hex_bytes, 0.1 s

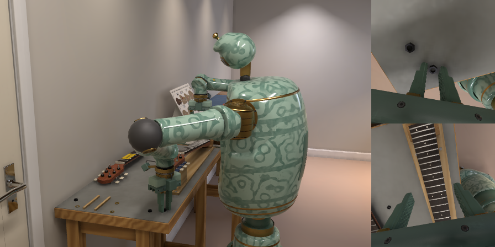R 76 444 1963, 0 100 0, 96 0 -27, 70. L -68 593 1298, -1 100 0, 74 0 68, 21. Base. Camera 606, 0 22 98, 100 -1 0

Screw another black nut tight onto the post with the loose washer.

8008008008008008005E18037FF805800800800FFF800800800
